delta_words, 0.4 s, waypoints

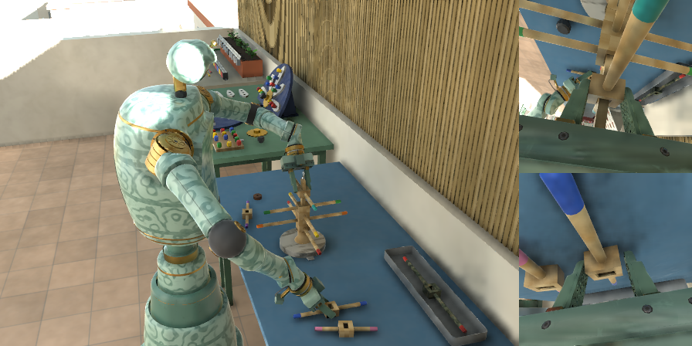R 178 1038 1187, 62 77 14, -24 1 97, 47. L 128 827 1568, 15 77 -62, 97 0 23, 39. Base. Camera 1058, -1 44 90, 100 3 0

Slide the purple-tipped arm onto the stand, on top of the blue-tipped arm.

R right 1 up 1 tipaway 0 close 18 L left 2 down 37 open 21 B500500500
